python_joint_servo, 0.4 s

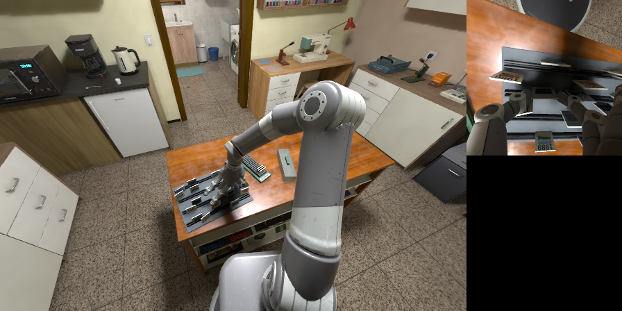R joints 20 39 39 118 -41 42 -92, 504 131 60, -6 10 -99, -49 87 11, 45, tips 0 -35 177, 30 126 156, 0 34 178, -30 126 156. Torso joints 763. Camera 20 151 832, 68 -5 -73, -7 -100 0
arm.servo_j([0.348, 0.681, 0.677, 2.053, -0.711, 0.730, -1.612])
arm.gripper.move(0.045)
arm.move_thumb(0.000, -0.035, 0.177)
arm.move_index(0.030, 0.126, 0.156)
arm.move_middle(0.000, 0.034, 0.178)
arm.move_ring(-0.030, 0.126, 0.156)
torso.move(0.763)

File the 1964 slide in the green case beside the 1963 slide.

arm.servo_j([0.404, 0.602, 0.748, 2.049, -0.664, 0.825, -1.688])
arm.gripper.move(0.031)
arm.move_thumb(0.000, -0.029, 0.176)
arm.move_middle(0.000, 0.022, 0.176)
